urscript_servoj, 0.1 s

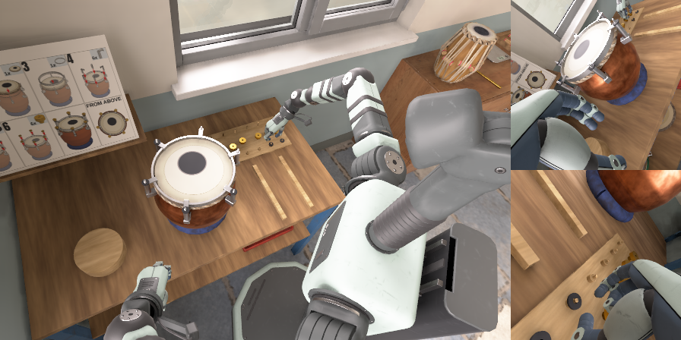R joints 110 65 2 72 -17 -44 -108, 404 -486 42, 0 1 -100, 53 84 0, 13, tips 14 21 90, 14 58 91, 5 36 62, -8 34 55. L joints 149 73 51 123 57 -29 -88, 397 241 322, -3 -1 -100, -51 86 0, 43, tips 13 -12 105, 20 -67 105, 5 -67 105, -8 -34 55. Torso joints 716. Base. Camera 246 316 1012, 13 -54 -83, -90 -42 13
servoj([1.9153, 1.1415, 0.0409, 1.2511, -0.2999, -0.7766, -1.8802]) # right
rq_move(213) # right
set_thumb([0.014, 0.021, 0.090]) # right
set_index([0.014, 0.058, 0.091]) # right
set_middle([0.005, 0.036, 0.062]) # right
set_ring([-0.008, 0.034, 0.055]) # right
servoj([2.6000, 1.2741, 0.8919, 2.1485, 1.0000, -0.5051, -1.5340]) # left
rq_move(118) # left
set_thumb([0.013, -0.012, 0.105]) # left
set_index([0.020, -0.067, 0.105]) # left
set_middle([0.005, -0.067, 0.105]) # left
set_ring([-0.008, -0.034, 0.055]) # left
set_torso([0.716])
set_base([0.000, 0.000, 0.0000])

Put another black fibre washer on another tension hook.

servoj([1.9236, 1.1393, 0.0358, 1.2580, -0.2973, -0.7730, -1.8797]) # right
rq_move(119) # left
set_index([0.020, -0.068, 0.105]) # left
set_middle([0.005, -0.068, 0.105]) # left
set_ring([-0.008, -0.033, 0.055]) # left
